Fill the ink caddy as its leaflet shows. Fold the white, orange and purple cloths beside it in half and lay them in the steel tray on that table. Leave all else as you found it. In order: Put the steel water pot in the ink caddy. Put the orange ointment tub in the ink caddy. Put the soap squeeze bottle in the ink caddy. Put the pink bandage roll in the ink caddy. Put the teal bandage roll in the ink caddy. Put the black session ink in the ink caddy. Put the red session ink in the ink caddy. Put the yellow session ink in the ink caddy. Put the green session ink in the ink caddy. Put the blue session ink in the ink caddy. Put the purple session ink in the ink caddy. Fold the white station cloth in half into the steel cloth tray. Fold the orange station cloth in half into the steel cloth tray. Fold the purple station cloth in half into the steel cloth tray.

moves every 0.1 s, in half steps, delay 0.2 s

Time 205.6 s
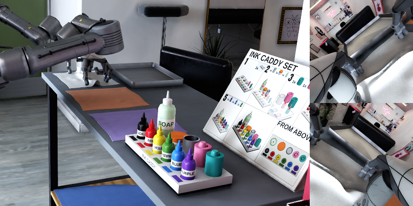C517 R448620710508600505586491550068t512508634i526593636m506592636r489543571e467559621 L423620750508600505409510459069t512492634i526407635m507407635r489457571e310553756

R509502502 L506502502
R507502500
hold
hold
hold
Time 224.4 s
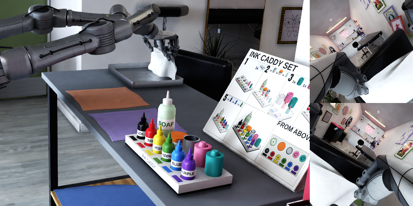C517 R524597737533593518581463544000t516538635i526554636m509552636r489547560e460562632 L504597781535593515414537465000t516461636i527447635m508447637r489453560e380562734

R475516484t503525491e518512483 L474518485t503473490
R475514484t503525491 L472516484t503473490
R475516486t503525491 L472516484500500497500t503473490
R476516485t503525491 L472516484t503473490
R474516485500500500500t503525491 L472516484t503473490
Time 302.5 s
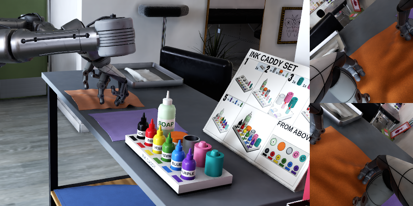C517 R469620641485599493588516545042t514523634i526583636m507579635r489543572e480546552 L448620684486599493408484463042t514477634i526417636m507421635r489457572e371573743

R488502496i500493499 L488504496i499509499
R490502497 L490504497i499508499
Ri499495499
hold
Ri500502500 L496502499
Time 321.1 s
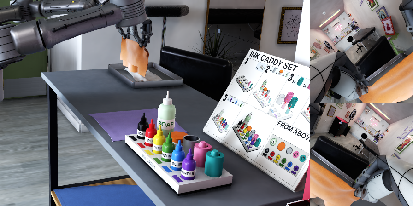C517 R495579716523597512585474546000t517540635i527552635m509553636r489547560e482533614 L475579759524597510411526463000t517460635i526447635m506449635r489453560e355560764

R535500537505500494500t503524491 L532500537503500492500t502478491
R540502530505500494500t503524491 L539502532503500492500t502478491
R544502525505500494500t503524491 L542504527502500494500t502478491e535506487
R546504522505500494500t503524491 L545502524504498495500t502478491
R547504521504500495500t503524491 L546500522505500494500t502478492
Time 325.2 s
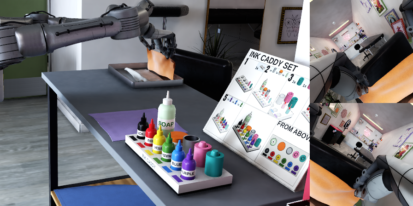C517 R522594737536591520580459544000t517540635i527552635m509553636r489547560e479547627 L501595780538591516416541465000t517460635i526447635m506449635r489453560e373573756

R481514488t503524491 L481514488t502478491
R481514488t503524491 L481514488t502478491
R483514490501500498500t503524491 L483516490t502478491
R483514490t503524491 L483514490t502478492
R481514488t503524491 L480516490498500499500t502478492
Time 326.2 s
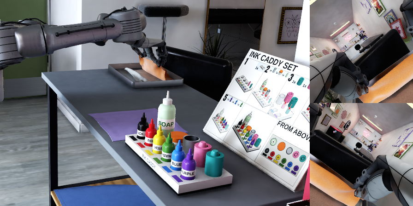C517 R513603732537590521579457543000t517540635i527552635m509553636r489547560e481549624 L492603775540590517417543465000t517459635i526447635m506449635r489453560e362582759

R481514488t503524491 L481512488501500498500t502478492
R481512488t503524491 L481514488t502478492
R483514490t503524491 L481514488t502478492
R483514490501500498500t503524491 L483514490t502478491
R481514488t503524491 L483514490t502478491
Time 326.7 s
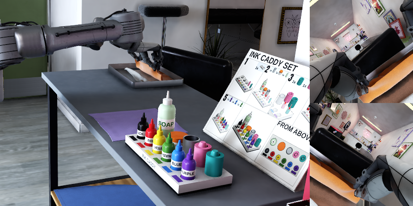C517 R508607730539590521579456543000t517540635i527552635m509553636r489547560e482550623 L488607772541590517417544465000t517460635i526447635m506449635r489453560e358586760

R481514488t503524491 L482512491501500498500t502478491e486508502
R481512488t503524491e502514501 L480512490t502478492
R481512488t503524491e503520500 L481514488t502478492
R484514488t503524491e502518501 L484514488t502478492
R487512490501500498500t503524491e499510504 L484512491t502478491
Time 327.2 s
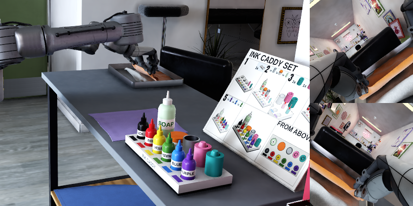C517 R504611727539589521578455543000t517540635i527552635m509553636r489547560e483552623 L483611770541589518418545465000t517460635i526447635m506449635r489453560e353589761

R488508493t503524491 L488506493501502498500t502478491
Rt503524491 L494502495t502478491
R496500495t503524491 L497500498t502478491
Rt503524491 Lt502478492
Rt503524491 Lt502478492
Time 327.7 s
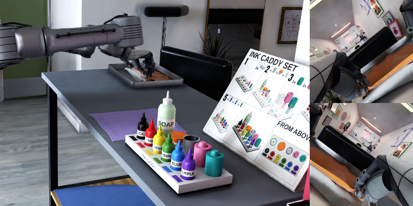C517 R501614726540589522578454543000t517540635i527552635m509553636r489547560e483553623 L480614769542589518418546466000t517459635i526447635m506449635r489453560e350591761

Rt503524491m497489494 Lt502478492
Rt502517494i497495498m497495496r500499502 Lt501484494i498505497m500504496r500501502
Rt500503497i500508501m498507498r500499505 Lt500498498i500490501m501491499r500501505
Rt499491499i501517501m498517500r500497510 Lt498509500i500483501m501481500r500504508
Rt498487500i500517500m500518500r500497507 Lt498513500i500482500m500482500r500501506
Rr500499505 Li500490500m500488501r500501505
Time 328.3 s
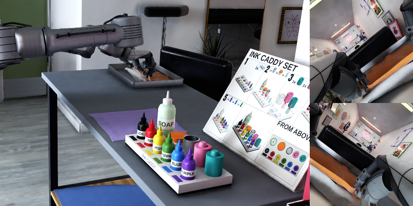C517 R501614726540589521578455543004t517541633i527560636m507561635r489545566e483553623 L480614769542589517418546466005t517460634i526438636m507439634r489455566e350591761

Rt499496500m500504499r500500502 Li500497499m500496500r500500504
Ri499501500m499500500 Lt500501500
Rm500499500 Lm500501500
hold
hold
hold
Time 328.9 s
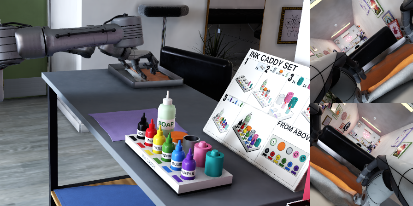C517 R501614726540589521578455543026t515530634i525572636m507572635r489543571e483553623 L480614769542589517418546466026t515471634i526428635m507428635r489456572e350591761

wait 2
R495490496t499497500i500503499m500504500 L496490495499500502500t499504500i500496500m500496500
R490482493498500503500t499493500i500507500m500507500 L490480493498500503500t499507500i500493500m500493500
R486468489497500508500 L486468489498500506500
R482460487496500509500 L484460485497500510500
R484456485494500511500 L485454484495500514500
R488458483492500514500 L486456482494500515500
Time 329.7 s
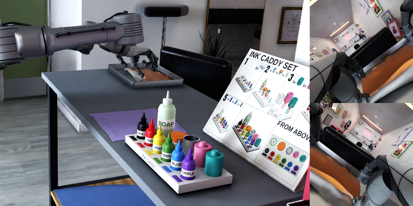C517 R498609724536591520580459544039t514523634i525579636m507578635r489543571e483549621 L478609767538591516416542465039t514477634i526421635m507422635r489456572e350586763

R489458482492500517500 L489456482494500515500
R488456483492500517500 L489458482495500516500
R489458482491500516500 L489456482494500518500
R490458483492500514500 L489456482492500517500
R489458484492500514500 L489456482494500515500
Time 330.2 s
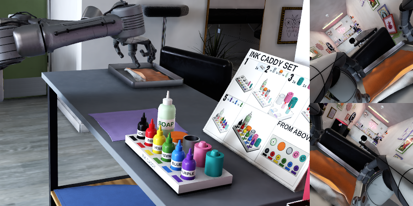C517 R495599721525596514584471546040t514523634i525579636m507579635r489543571e483544618 L475600764527596511412529463040t514477634i526421635m507422635r489456572e351576764

R489458484491500516500 L488458483495500516500
R489462484492500514500 L489460484495500516500e521456496
R491466486493500512500e500494497 L492464487495500514500e519460494
R492476487496500509500 L493474490496500509500
R496484492498500506500 L495482494498500506500
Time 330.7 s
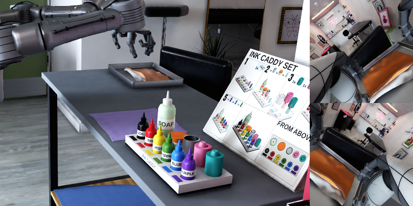C517 R492589717513599507587485547040t514523634i525579636m507579635r489543571e483538616 L471590759513599506409515462040t514477634i526421635m507422635r489456572e355564764

R498492496 L498490496
hold
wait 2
L498498496
R498498496 L499498494
R498498489499500502500 L500498490
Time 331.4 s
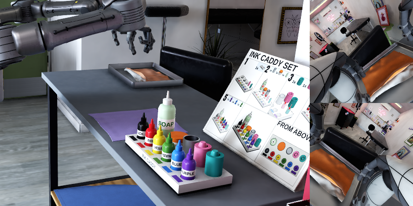C517 R491587716510599505587489548040t514523634i525579636m507579635r489543571e483537615 L471587759510599504408511462040t514477634i526421635m507422635r489456572e357560763

R501498478 L501498478499500502500
R505500464 L504500465
R506502452499500502500 L506502452
R507504438 L508504436500500503500
R508504426498500503500 L509504424499500504500
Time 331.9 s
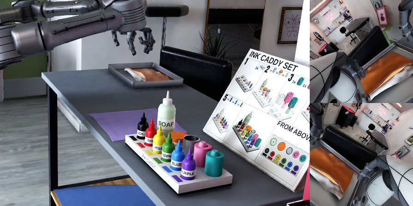C517 R492587712509599505587490548040t514523634i525579636m507579635r489543571e484537611 L471587755509600503408510462040t514477634i526421635m507422635r489456572e358560763

R511504416499500504500 L511504416499500504500
R512506414498500506500 L511504413498500503500e546500479
R512506411 L510506410498500503500e547498478
R511506413496500505500 L509504412499500504500e548496476
R509506412 L509504412499500504500
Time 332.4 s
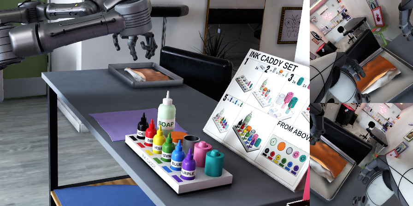C517 R494589691506600504587493548040t514523634i525579636m507579635r489543571e490537589 L474589734506600503408507461040t514477634i526421635m507422635r489456572e369560758

R511504413496500505500 L511506413498500503500
R511504413 L511506413498500503500
R511506413496500505500 L509506412499500504500
R511506413 L509506412499500504500
R509504414496500505500 L509504412498500503500
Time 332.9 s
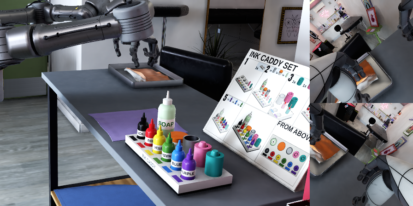C517 R497590671504600502588496548040t514523634i525579636m507579635r489543571e490537571 L477591713504600501408504461040t514477634i526421635m507422635r489456572e379560753

R508504413 L511506413498500503500e551496459
R509506414496500505500 L509506414498502503500e551490453
R509506414 L508504413499502504500e550492450
R509506414498500503500e465502421 L508506413499500504500
R509502414498500503500e461492423 L511502413498500503500
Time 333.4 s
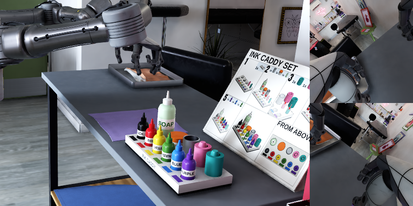C517 R500592648500600500588500548040t514523634i525579636m507579635r489543571e485537548 L480592690500600500408500461040t514477634i526421635m507422635r489456572e393559742

R508504413496500505500 L509504414498500503500
R509506414496500505500 L507508415498500503500
R509506414 L508506416
R509504414498500503500 L508504413499500502500
R509504414498500503500 L509504412498500503500
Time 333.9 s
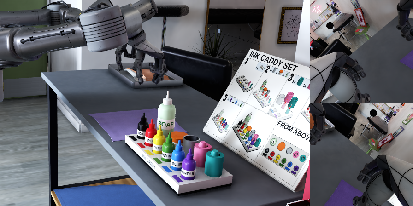C517 R504594623497600498587504548040t514523634i525579636m507579635r489543571e471536523 L483595665496600499408496461040t514477634i526421635m507422635r489456572e407558724

R509504414498502506500 L508504413498500503500e533474433
R509506414 L509506414498500503500e530464430
R509504419498500503500 L509504419e527476430
R508504423498500503500 L506504422499500502500
R507504430498500503500 L506504432499500502500
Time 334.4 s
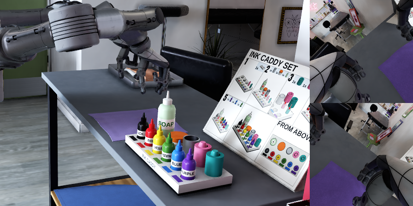C517 R507596603494600497588507548040t514523634i525579636m507579635r489543571e458534510 L486596645493600497408493461040t514477634i526421635m507422635r489456572e415554710

R506504439 L505504441499500502500
R503502452499500502500 L503502452497500500500
R502500464 L502500461
R499500474499500502500 L502500474
R500500483 L499500484500500500500
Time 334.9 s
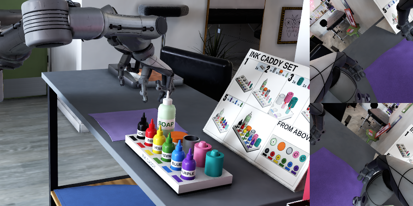C517 R509598584492600495587510548040t514523634i525579636m507579635r489543571e445531502 L489598626491599496408490461040t514477634i526421635m507422635r489456572e420553693

R499498492 L498498493
hold
hold
hold
hold
